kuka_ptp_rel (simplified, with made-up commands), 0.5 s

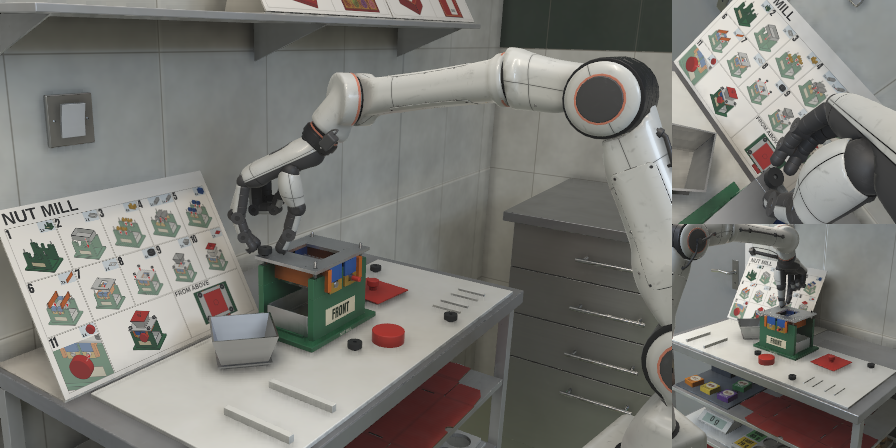R joints -10 19 81 8 54 -51, 719 195 173, 3 2 -100, 81 58 4, 30, tips 21 41 176, 33 92 178, 9 92 178, -14 57 94, -30 55 85. Torso joints 408. Base. Camera -191 907 530, 69 -67 -27, -69 -72 2

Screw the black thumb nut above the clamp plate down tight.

PTP_REL {A1 -0.23, A2 -0.40, A3 0.78, A4 0.38, A5 -0.85, A6 0.18}
GRIP(22.9)
SET_thumb({thumb_x -0.6, thumb_y 3.7, thumb_z 0.3})
SET_index({index_x 0.4, index_y -4.0, index_z 0.0})
SET_middle({middle_x 0.0, middle_y -4.9, middle_z -0.1})
